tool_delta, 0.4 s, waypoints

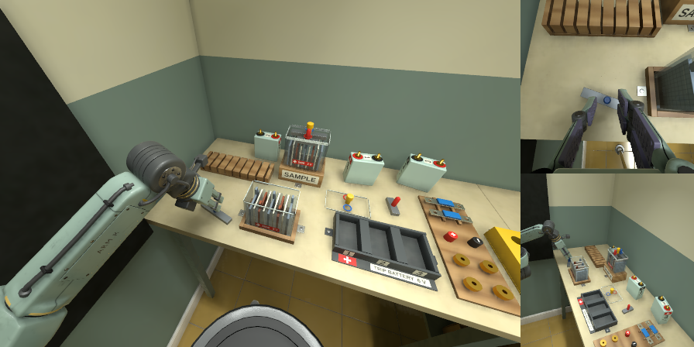R -143 427 357, 13 89 44, 96 0 -28, 34. Base. Head -2 42. Camera 499, 0 67 74, 100 0 0

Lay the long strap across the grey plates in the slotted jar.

R488500523500499500500 B500500500 E502500
